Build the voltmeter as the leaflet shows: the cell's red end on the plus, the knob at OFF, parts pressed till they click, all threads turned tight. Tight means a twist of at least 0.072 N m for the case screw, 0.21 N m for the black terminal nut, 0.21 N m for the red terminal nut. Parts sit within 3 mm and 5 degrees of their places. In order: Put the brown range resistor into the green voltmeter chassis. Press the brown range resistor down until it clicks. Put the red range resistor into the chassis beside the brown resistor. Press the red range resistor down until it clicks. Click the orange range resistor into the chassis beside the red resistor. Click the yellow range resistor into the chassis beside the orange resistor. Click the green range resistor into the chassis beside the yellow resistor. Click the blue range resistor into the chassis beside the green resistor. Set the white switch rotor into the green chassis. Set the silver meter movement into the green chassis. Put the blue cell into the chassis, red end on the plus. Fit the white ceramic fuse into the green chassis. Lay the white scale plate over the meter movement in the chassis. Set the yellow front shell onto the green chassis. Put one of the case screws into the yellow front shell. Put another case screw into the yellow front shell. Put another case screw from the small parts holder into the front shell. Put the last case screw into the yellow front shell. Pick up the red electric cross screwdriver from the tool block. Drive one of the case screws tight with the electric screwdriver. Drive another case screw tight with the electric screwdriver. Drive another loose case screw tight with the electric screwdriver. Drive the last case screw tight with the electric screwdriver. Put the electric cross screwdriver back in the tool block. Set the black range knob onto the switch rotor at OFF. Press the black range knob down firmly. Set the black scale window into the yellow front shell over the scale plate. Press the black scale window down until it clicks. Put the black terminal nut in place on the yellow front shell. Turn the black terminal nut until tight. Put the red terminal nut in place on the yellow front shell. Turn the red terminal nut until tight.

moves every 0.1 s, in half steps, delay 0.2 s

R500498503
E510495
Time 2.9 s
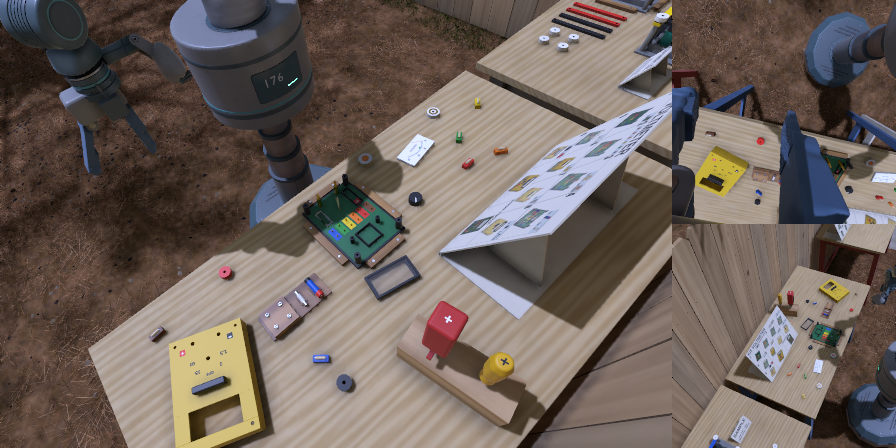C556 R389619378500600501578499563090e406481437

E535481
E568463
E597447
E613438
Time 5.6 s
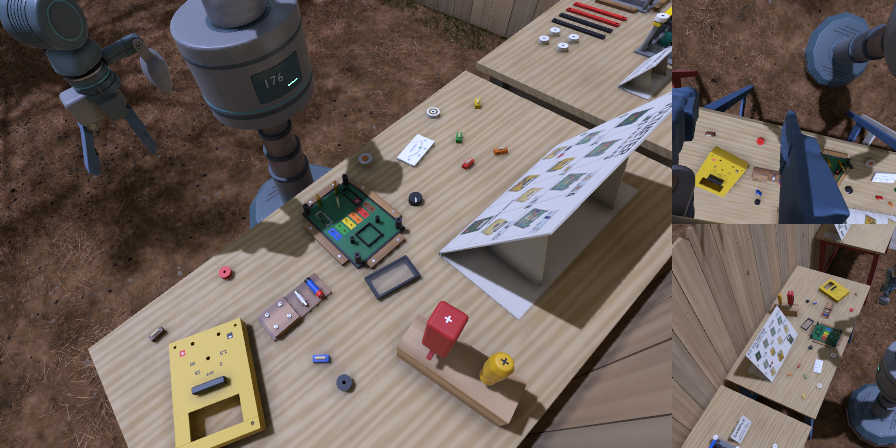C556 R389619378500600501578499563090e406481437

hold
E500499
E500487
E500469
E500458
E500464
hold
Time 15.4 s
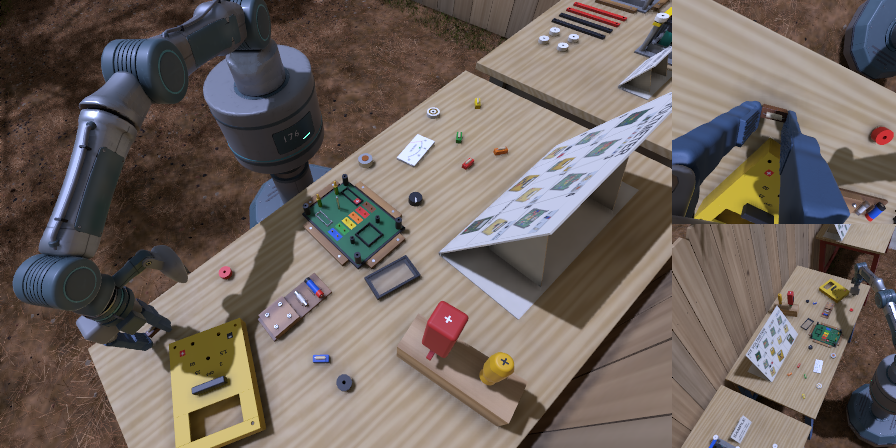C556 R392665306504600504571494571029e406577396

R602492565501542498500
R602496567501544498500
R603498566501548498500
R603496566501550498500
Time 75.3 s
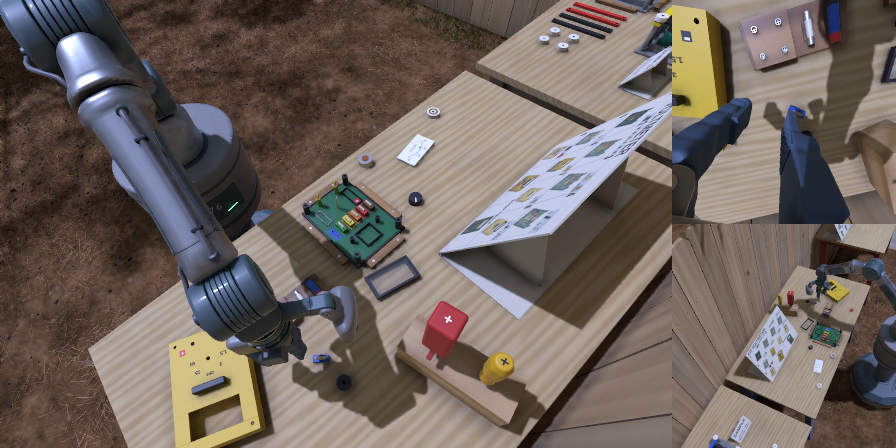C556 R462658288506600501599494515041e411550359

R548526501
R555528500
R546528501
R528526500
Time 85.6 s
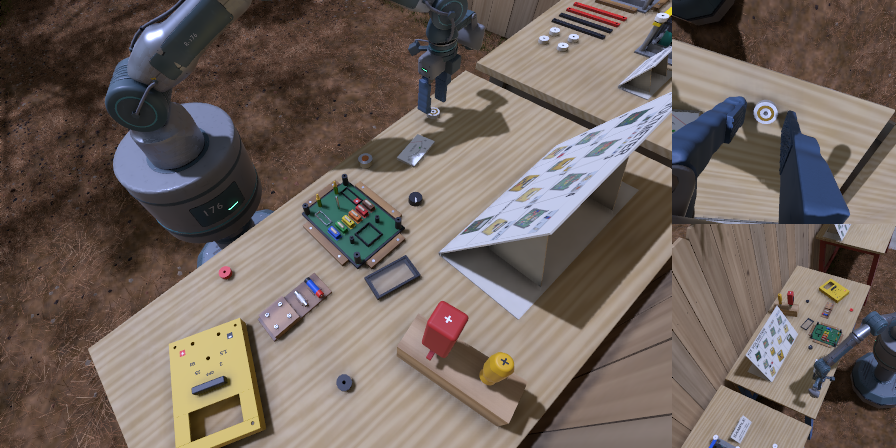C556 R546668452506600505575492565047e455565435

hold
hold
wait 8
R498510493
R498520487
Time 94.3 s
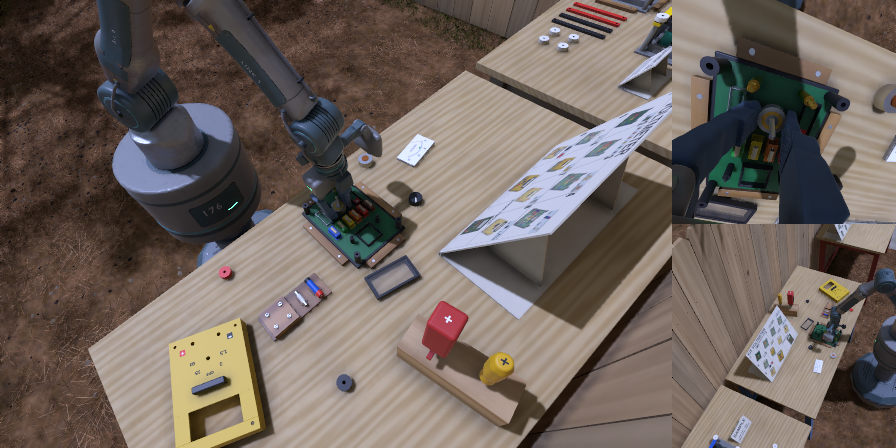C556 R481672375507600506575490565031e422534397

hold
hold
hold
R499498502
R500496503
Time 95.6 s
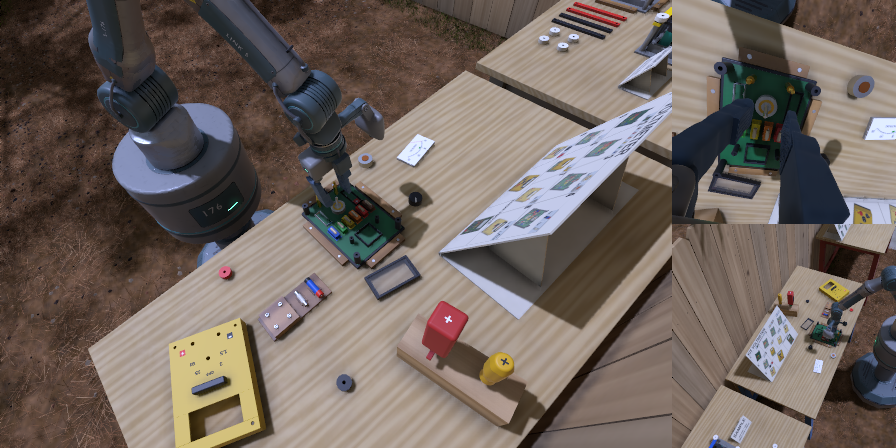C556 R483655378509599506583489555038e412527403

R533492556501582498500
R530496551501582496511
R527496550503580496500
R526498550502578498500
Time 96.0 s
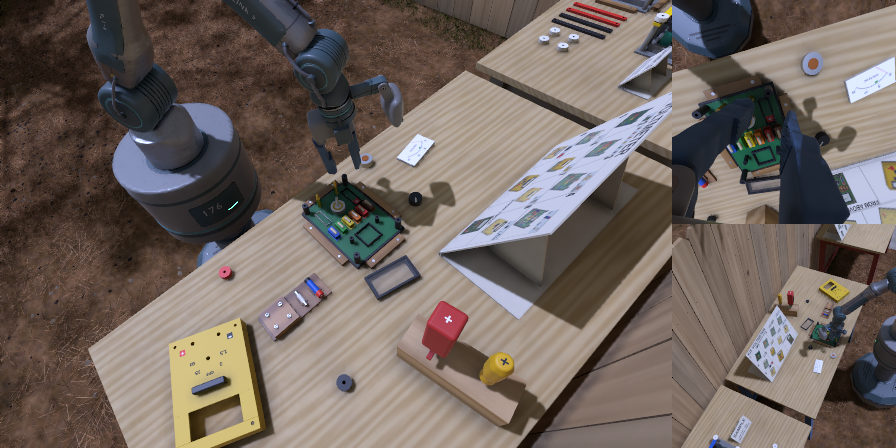C556 R490652390512599499599488499038e412526410

R528500550502578498500
R528506550499576496500
R526530548499566498500
R522556543501554497500
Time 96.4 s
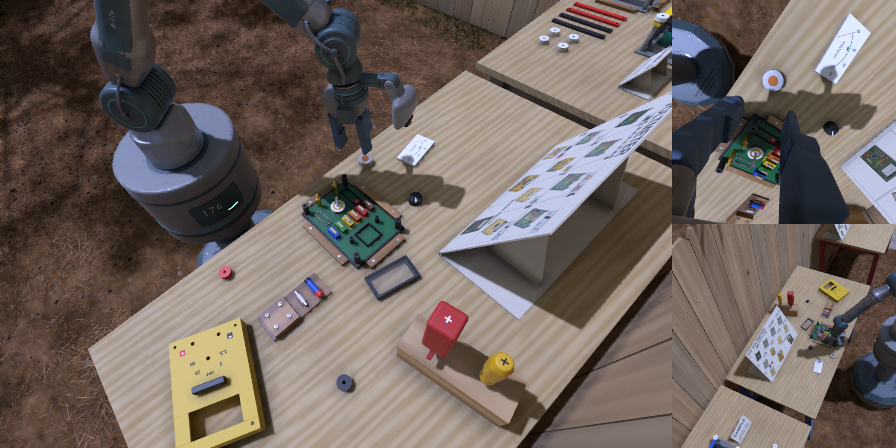C556 R497653401511599492582487444049e417528416

R512562526502530499500
R502550510501510499500
R497526500
R496506499
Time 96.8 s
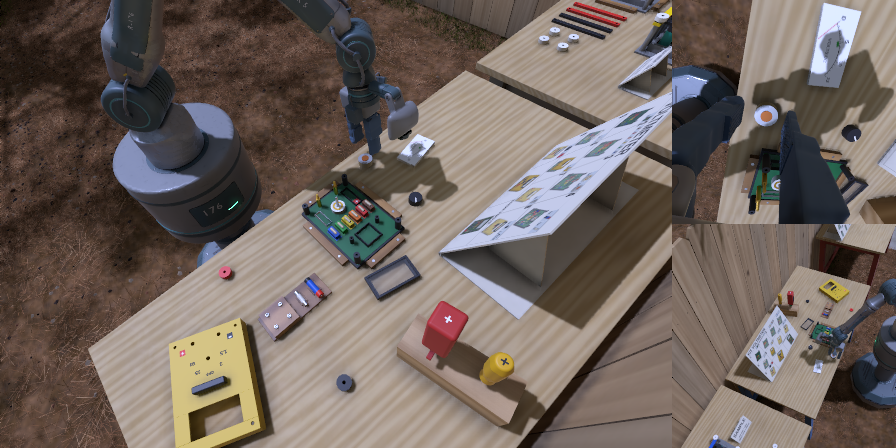C556 R500665407509599490565486425049e427534418

hold
hold
hold
hold
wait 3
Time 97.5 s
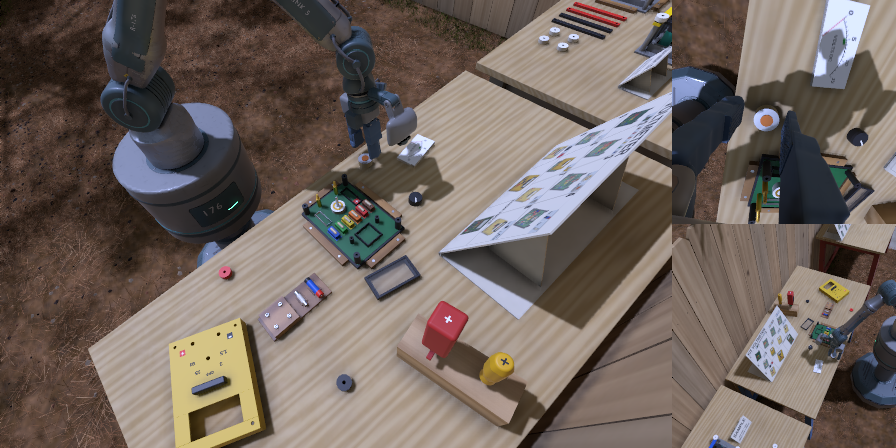C556 R500666406509599490565486425049e427534418

R488510490
R480522483
R483520486
R494512495
R497512500
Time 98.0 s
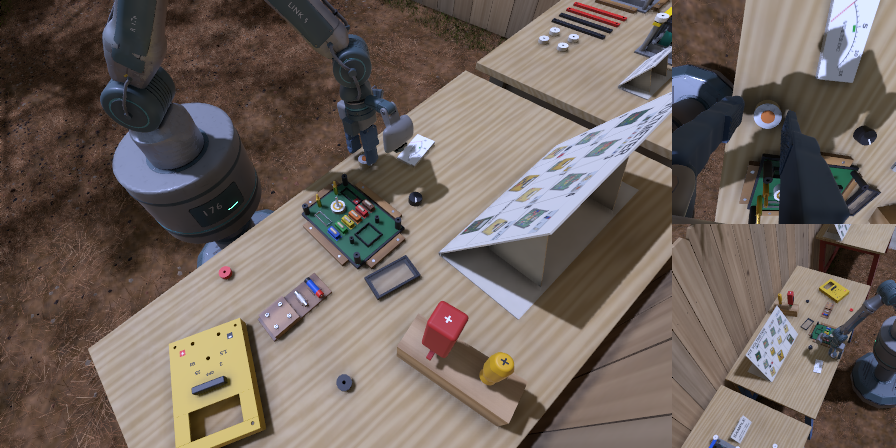C556 R498670404509599490565486425049e428535417

R499512502
R497506500
R497500500
hold
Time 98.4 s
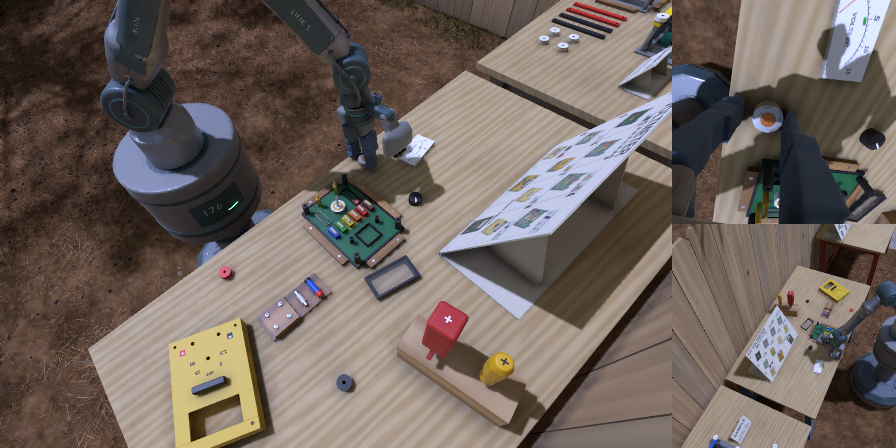C556 R498673404509599490565486425049e430536417

R497498500498500499476
hold
R497496500500500500500
hold
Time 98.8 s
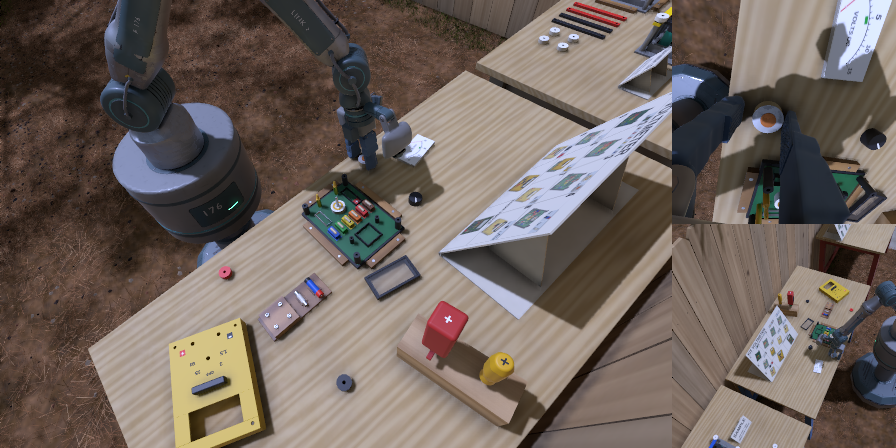C556 R498673404510599489565486425035e430536417

hold
hold
R497476500
R498452496
R497430479
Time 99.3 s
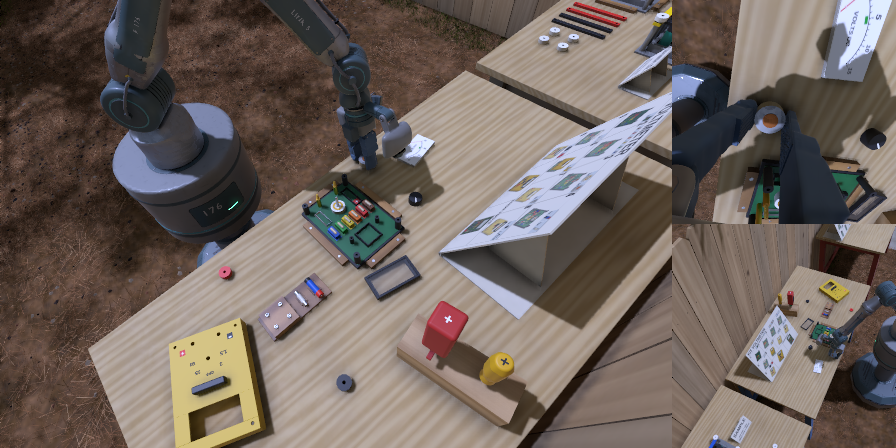C556 R498672404509599489565486425035e429535417

R497424455
R497444424
R498472398
R499492385
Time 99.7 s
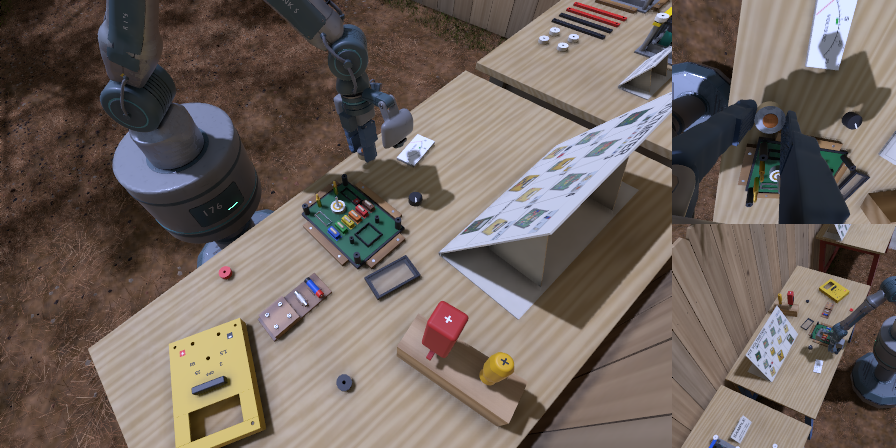C556 R498658397510599490565486425035e421530413

R497496384
R497498384
R496500385
R497514394497500500500
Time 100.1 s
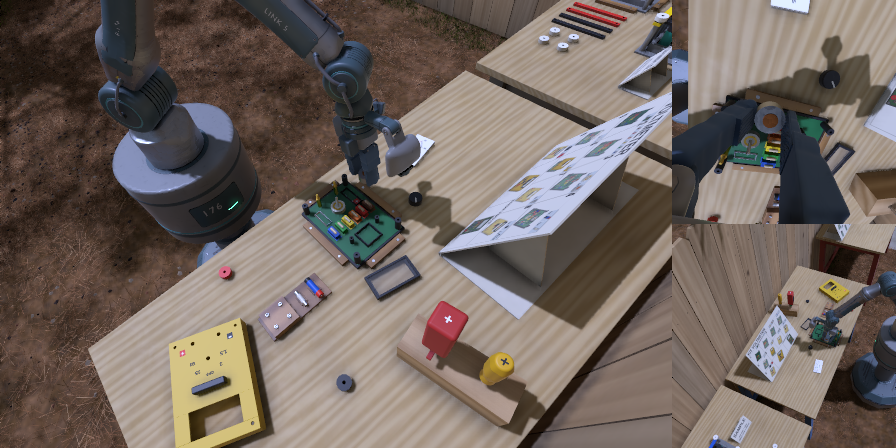C556 R498657372509599491565487425035e422533402

R498528411
R499540446
R499542480
R498526499
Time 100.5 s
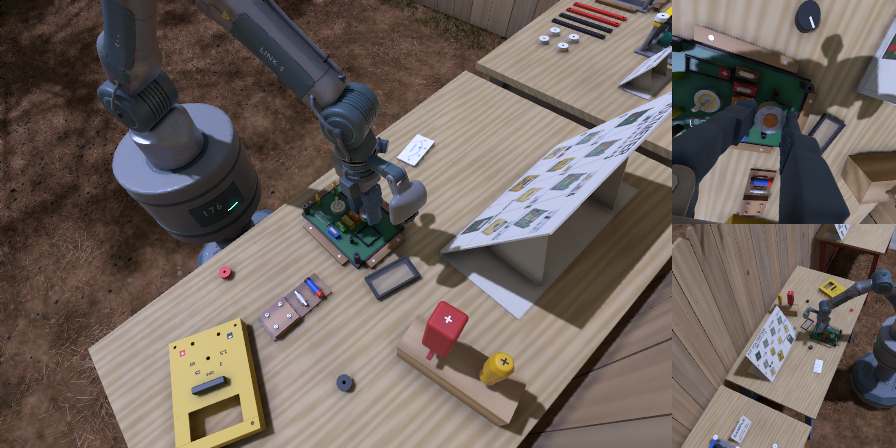C556 R498661351509599490565487425035e426539392

hold
R496498502
hold
hold
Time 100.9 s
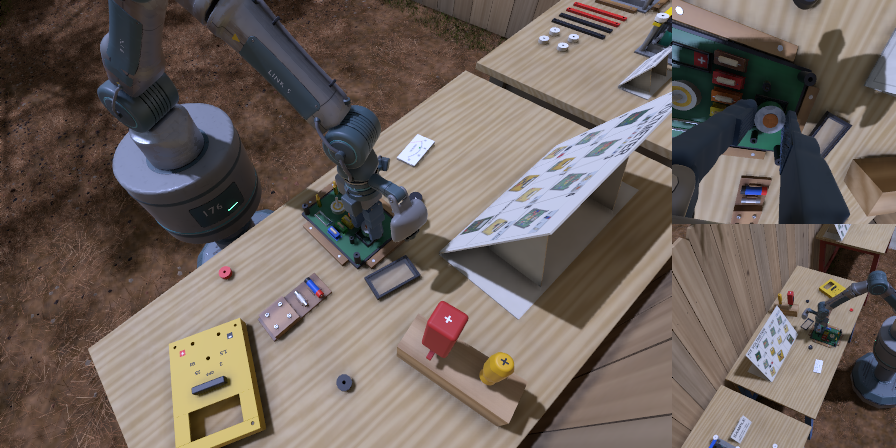C556 R498666350509599489565486425035e428540391

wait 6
R494500498
R493504496500500497500
R494506498
R497506497
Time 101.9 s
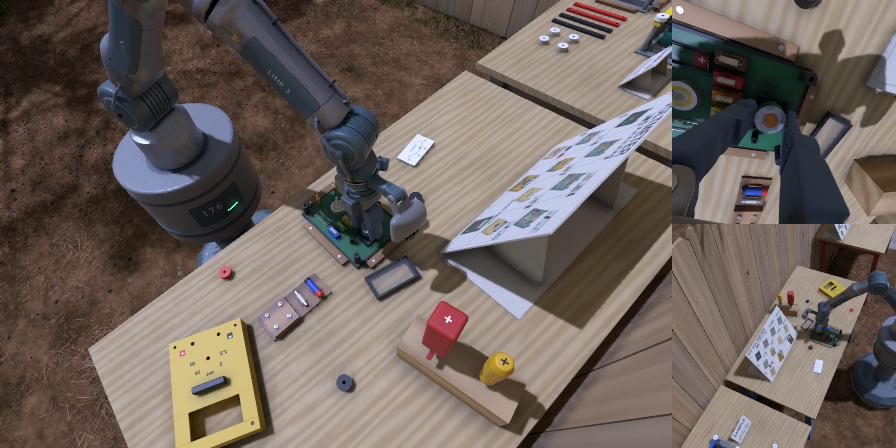C556 R497667349510599490565486425035e428540391

R498508499
R497510500
R497510500
R499508502
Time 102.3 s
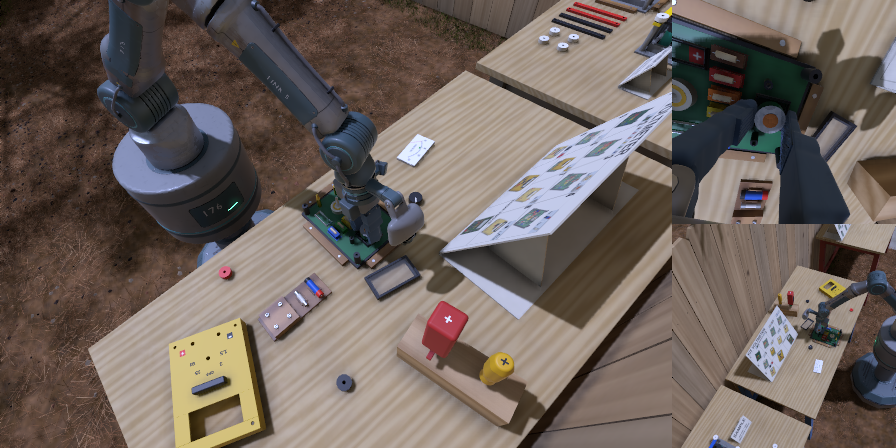C556 R497669349510599489565485425035e428541390

R499510502
hold
hold
R497504500
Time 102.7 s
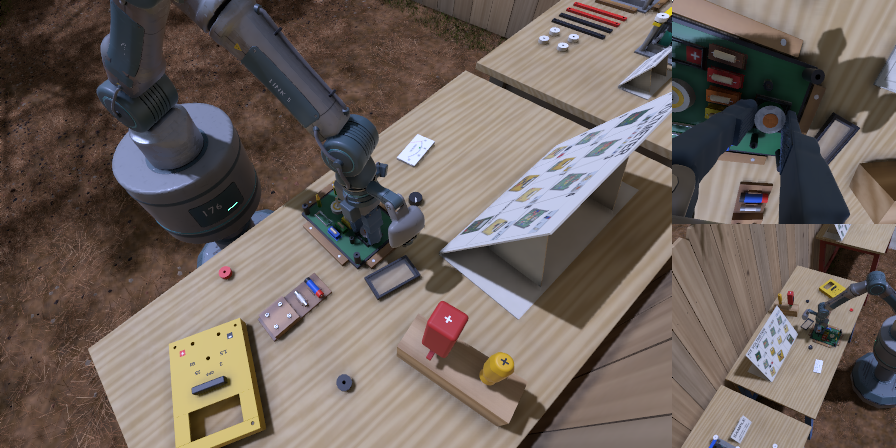C556 R497670349509599490565486425035e429542390

R497500500
R497498500
R497500500498500499510
R499500502498500499506
hold
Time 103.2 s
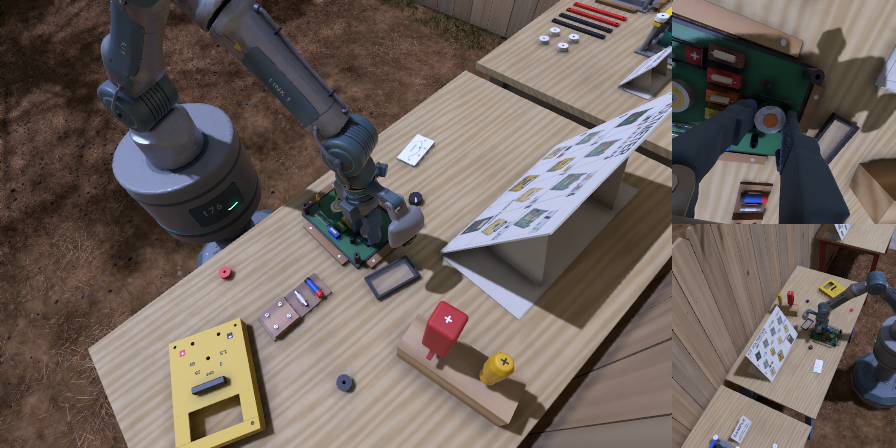C556 R497670349510599490565486425035e429542390

hold
hold
hold
R498498499
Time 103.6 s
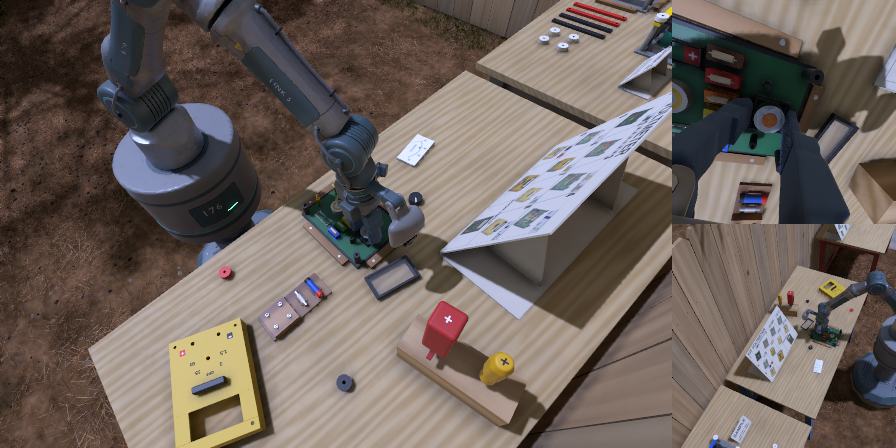C556 R497670349510599489565485425040e429542390

hold
R500496497
R498494499
R498488499
R497478500
R496462499500496500500
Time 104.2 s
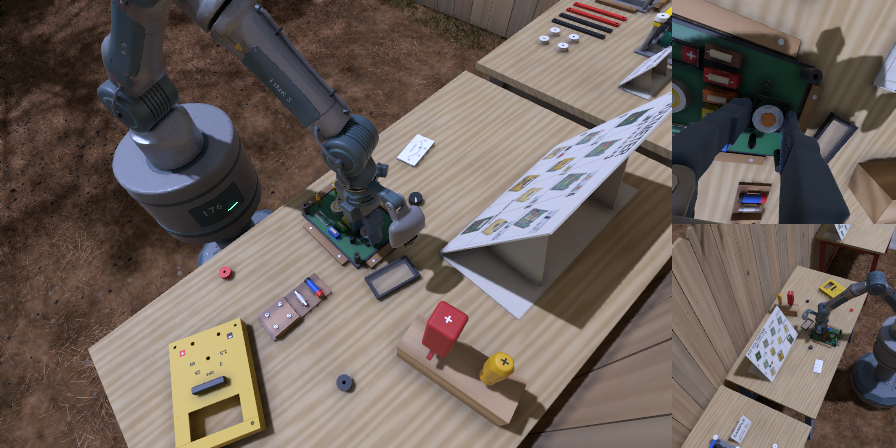C556 R497670349510599489565485425041e428541390

R494450498501486498500
R490458491504462496500
R484474485506436494500
R481488482505424493500
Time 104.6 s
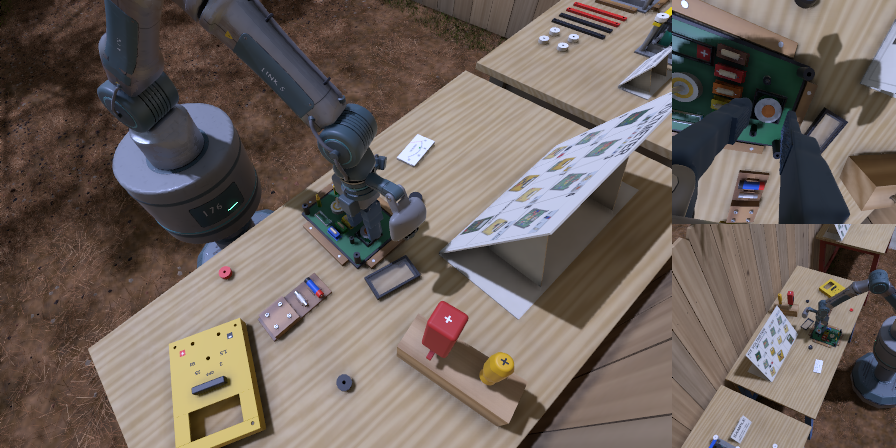C556 R497661348513599492575485435041e424538391

R482494483507420493500
R480498485511414495500
R479498485512408497500
R478498484512404499500
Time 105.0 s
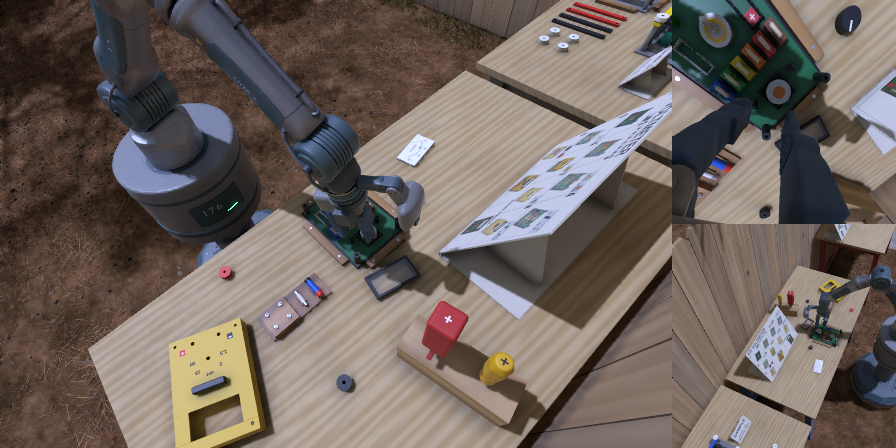C556 R493660344518598508598483488041e420538384

R477498486512402501500
R475498485512402503500
R474498485513402506477
R475498484511402508500
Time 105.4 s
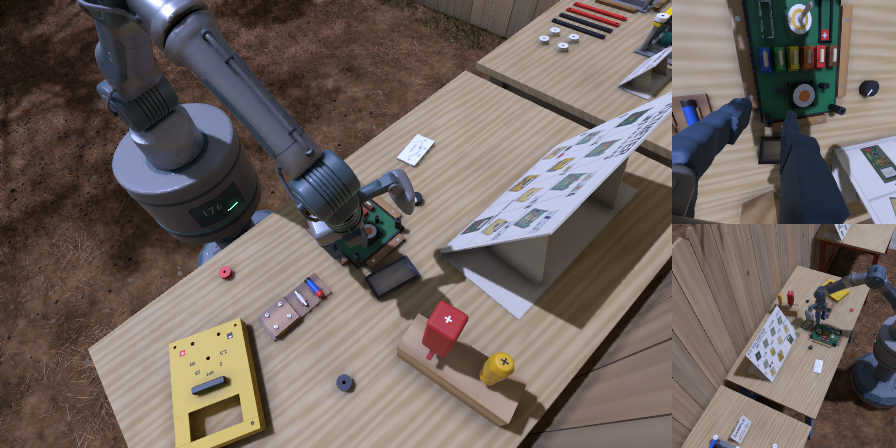C556 R489660341507597524585481548041e424545376

R475500482509402510500
R475498482507400512500
R475498480505400513500
R476498480500402514500
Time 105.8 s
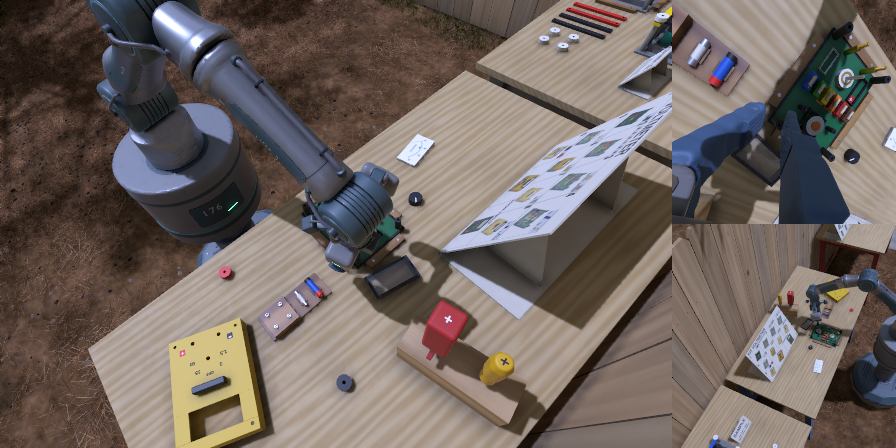C556 R484660337481594528531478593018e432555372

R477496477498402514500
R479496475497402514500
R479496472495400513500
R480496472492400512500
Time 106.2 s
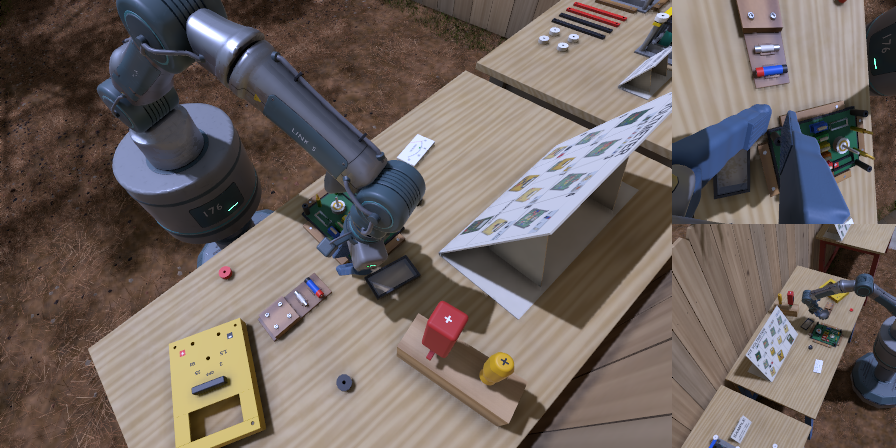C556 R479659332458591506462476589018e436556377

R484494473490400510500
R486496473488400508500
R488496472485400506500
R488494472484400503500
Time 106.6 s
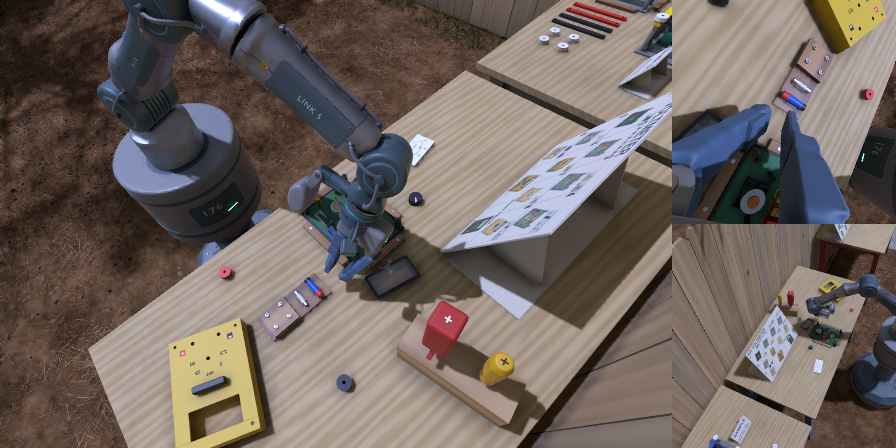C556 R475659325460587470412474541018e432547386

R489494474486402502500
R490498478488410500500
R492500482490420498500
R493512489493438496500
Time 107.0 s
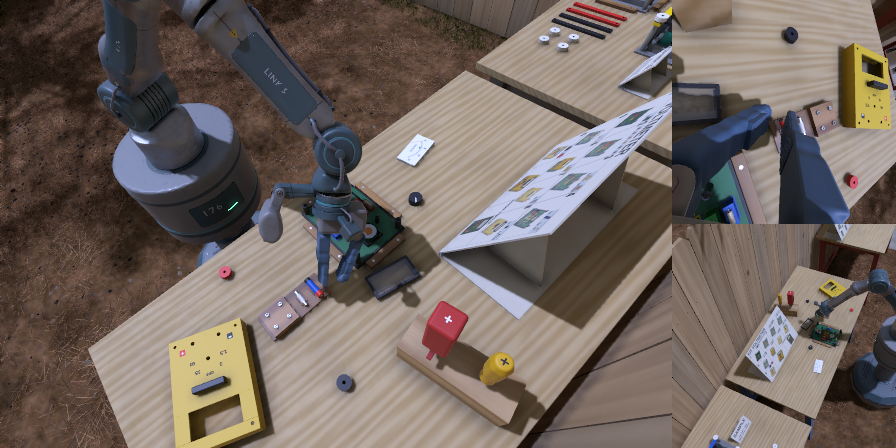C556 R473659319491581442408471474018e421536390

R493526496495458496500
R494526500499476499500
R497512503
hold
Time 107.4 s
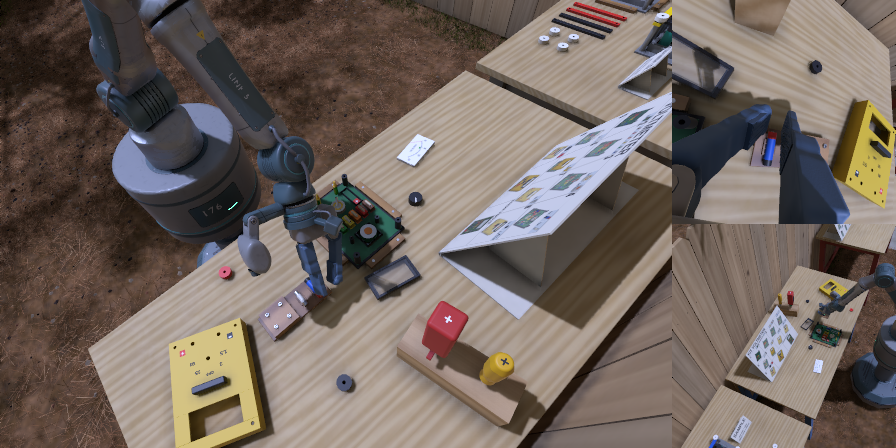C556 R472663316518578440426470439018e416535387

hold
hold
hold
hold
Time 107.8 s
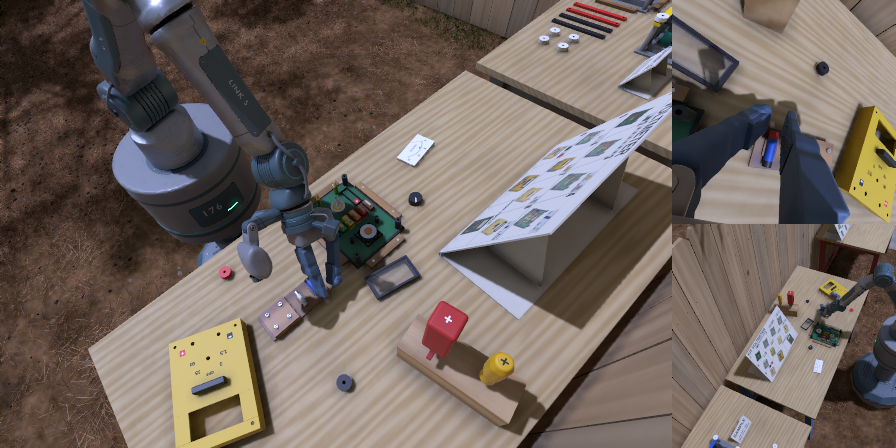C556 R472664316518578441427471439018e416535387

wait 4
R486498496500498500500
R477500493500496500500
R482498494
R493498498
hold
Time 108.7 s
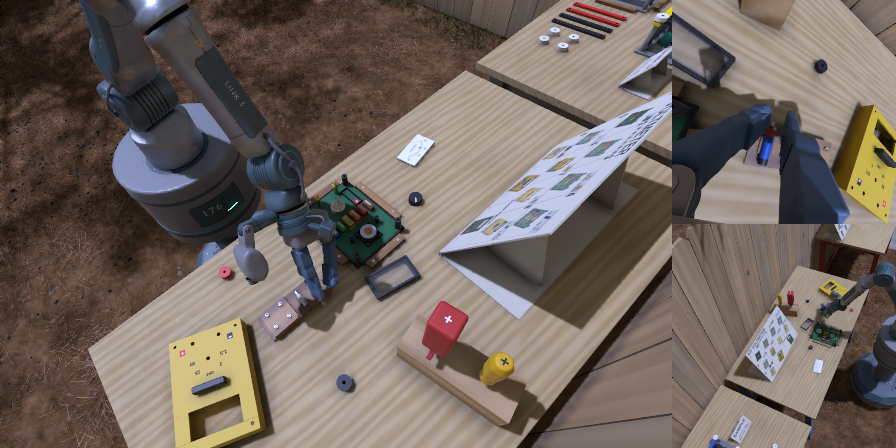C556 R469664315519578441428471438018e415534386

hold
hold
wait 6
R498508501
R498518501
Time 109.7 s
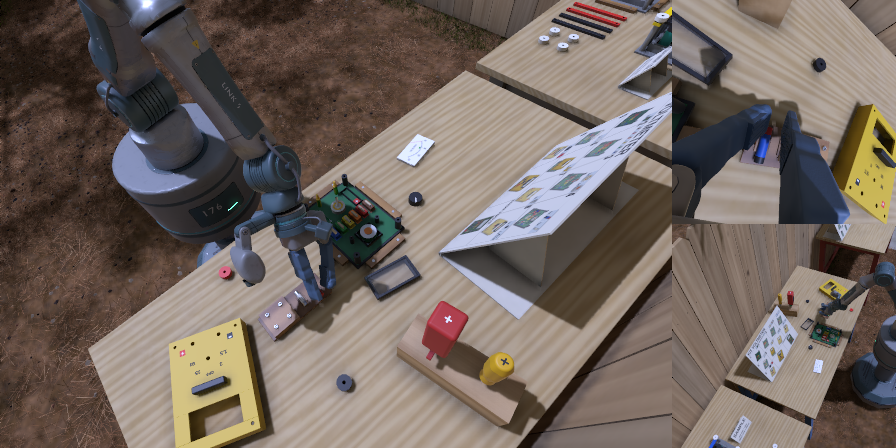C556 R469664315519578441428471438018e415534386

R498518501
R497512500
R497516500
R498522501
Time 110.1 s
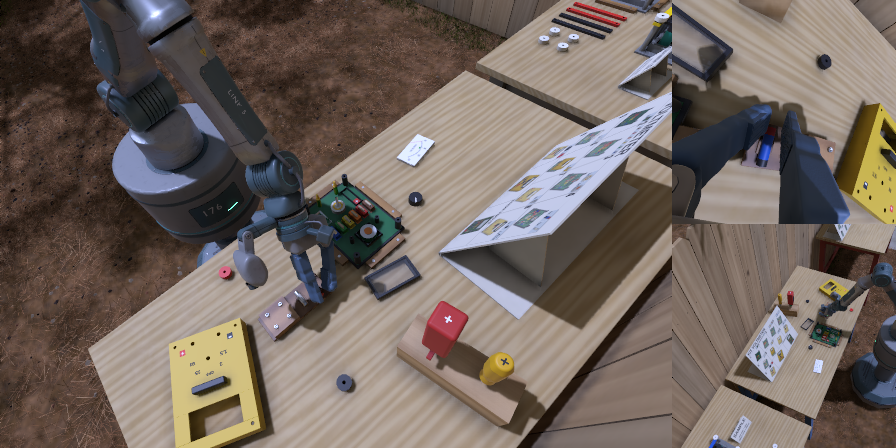C556 R469668315519578441428471437018e417536384

R498516501
hold
R496502501500498500500
R496502501500498500483
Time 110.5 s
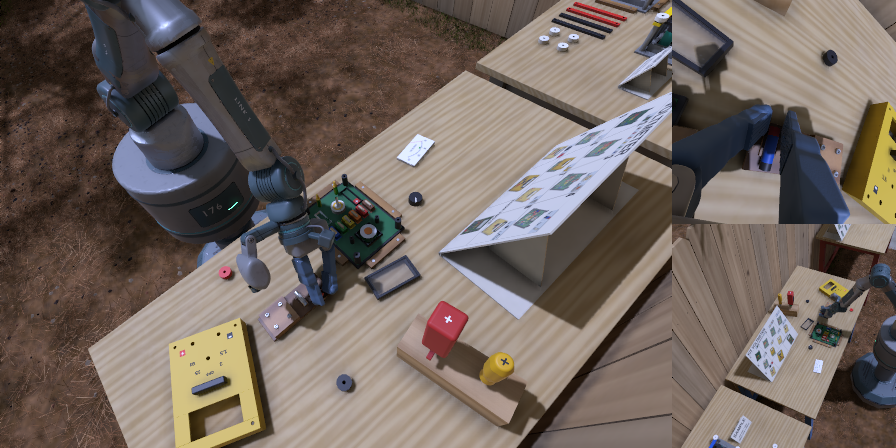C556 R469671315519578441428471438017e419538383

R496502501500500500500
hold
R496500501
hold
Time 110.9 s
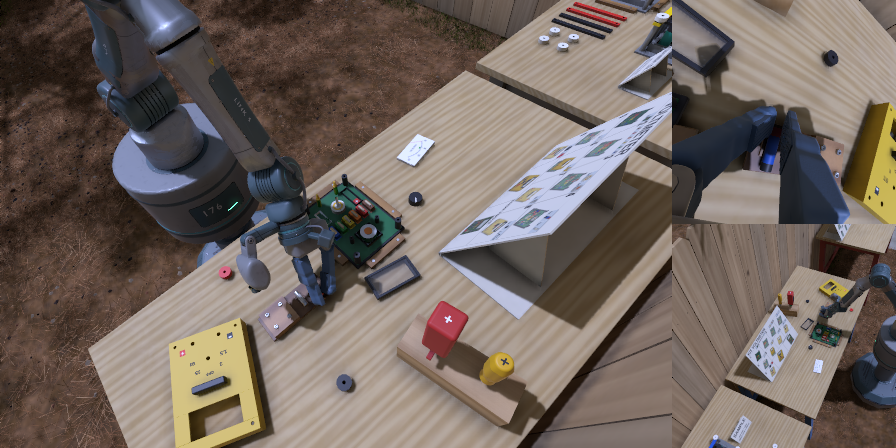C556 R469671315520578441428471437011e419538383

hold
R497476500
R502450506
R530438530
R558446556
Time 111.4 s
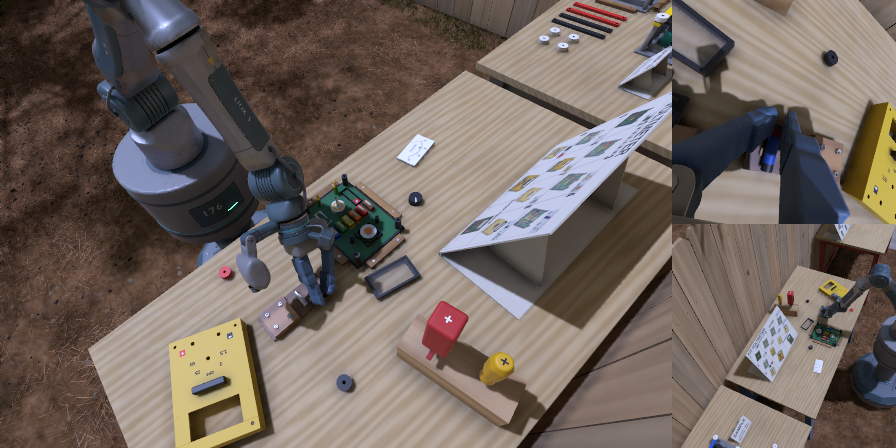C556 R469668315520578441428471437011e416535386

R574466580
R575484594
R562496606
R548498615
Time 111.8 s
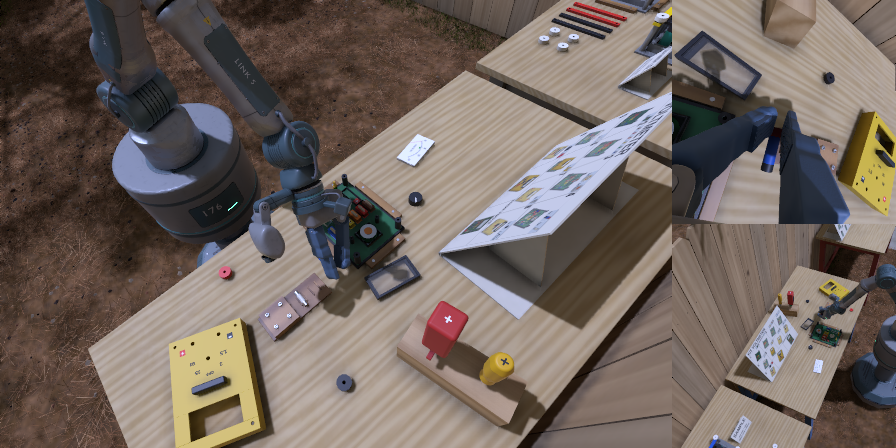C556 R484658331519578441428470438011e419533397

R530496621
R512498621
R495502619
R487510608
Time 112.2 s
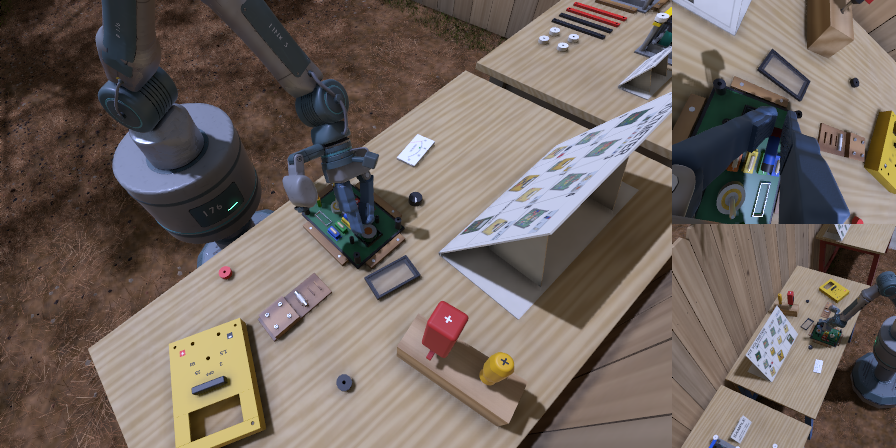C556 R492658354519578440428470438011e423532410

R487530565
R493546520
R497534500
hold
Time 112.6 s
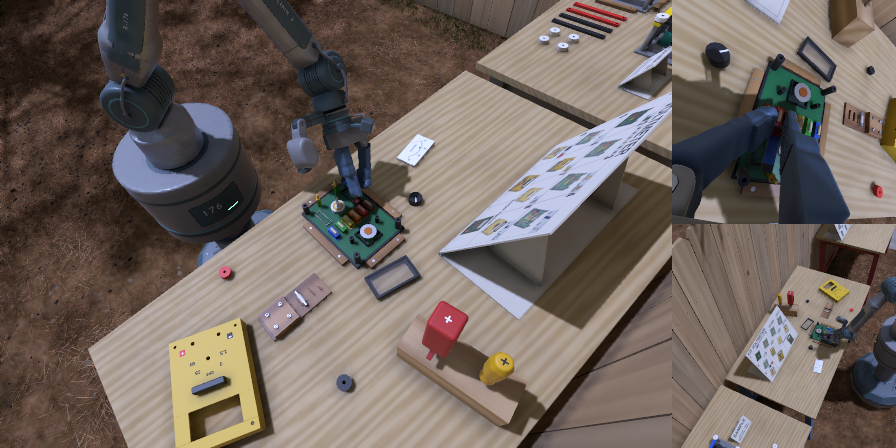C556 R490665372519578440428470437011e427534416

hold
hold
hold
hold
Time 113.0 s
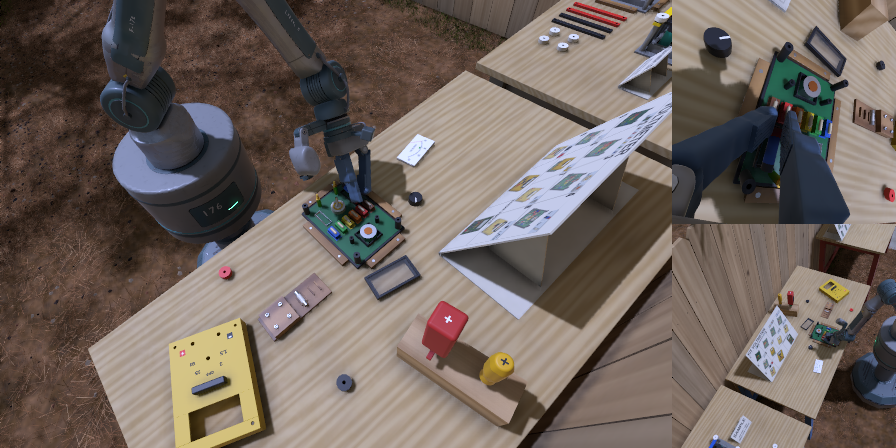C556 R490666372520578441428471437011e427534416

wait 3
R496502498
R496508498502502499500
R497510500
R497508500
R497506500
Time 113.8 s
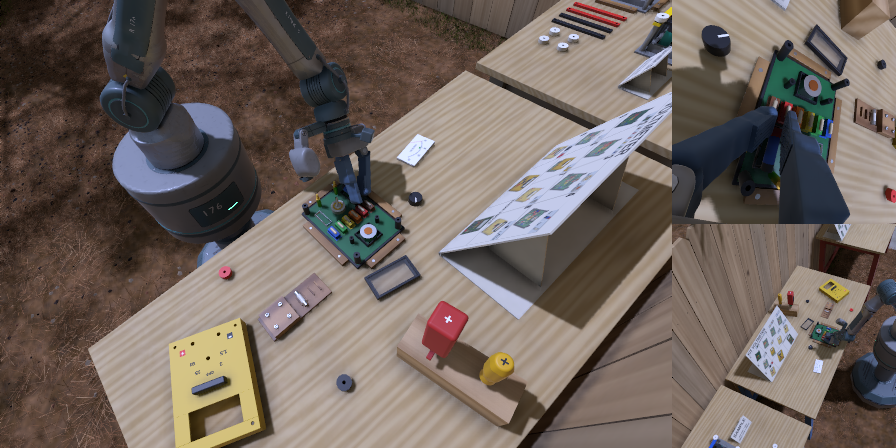C556 R490667372519578441427471438011e429535416

hold
R498500501
hold
hold
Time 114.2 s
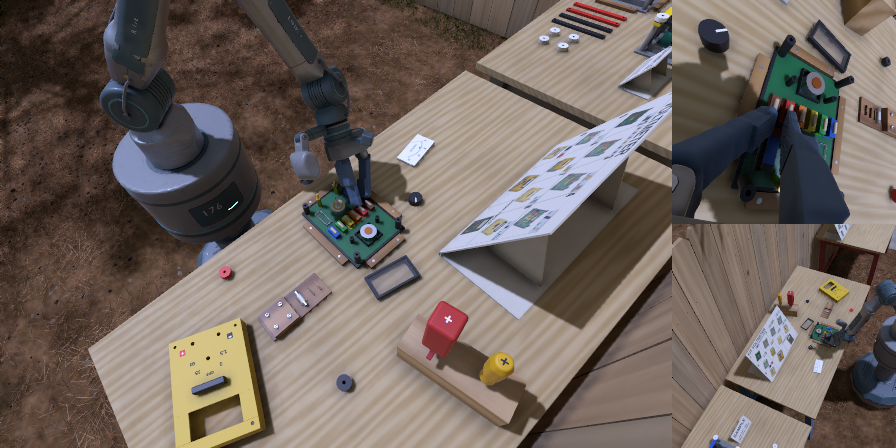C556 R490669372519578441427471438011e430536416

hold
R498498501500500500510
R498498501500500500506
hold
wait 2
